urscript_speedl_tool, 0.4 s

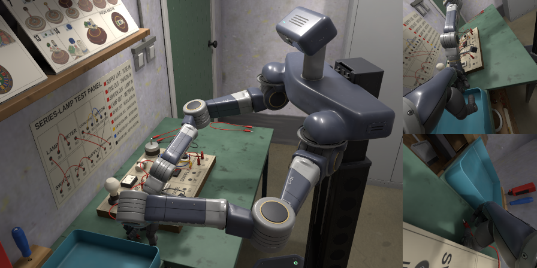R -259 859 849, -30 94 16, -44 0 -90, 9, tips 21 30 105, 17 65 108, 6 44 74, -10 40 66, -22 39 60. L -164 716 693, 0 100 0, 4 0 -100, 10, tips 18 -30 106, 18 -65 108, 6 -44 75, -10 -40 66, -21 -39 59. Base. Camera 874, -2 50 87, 100 5 0

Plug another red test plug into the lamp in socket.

speedl(in_tool([-0.006, -0.010, -0.015, 0.00, 0.01, 0.00]), a=5) # right
rq_move(204) # right
set_thumb([-0.011, -0.007, -0.002]) # right
set_index([0.000, 0.000, 0.000]) # right
set_middle([0.000, 0.000, 0.000]) # right
set_ring([0.000, 0.000, 0.000]) # right
set_little([0.000, 0.000, 0.000]) # right
speedl(in_tool([0.000, 0.000, 0.000, 0.00, 0.00, 0.00]), a=5) # left
rq_move(229) # left
set_thumb([0.000, 0.000, 0.000]) # left
set_index([0.000, 0.000, 0.000]) # left
set_middle([0.000, 0.000, 0.000]) # left
set_ring([0.000, 0.000, 0.000]) # left
set_little([0.000, 0.000, 0.000]) # left
set_base([0.000, 0.000, 0.002])
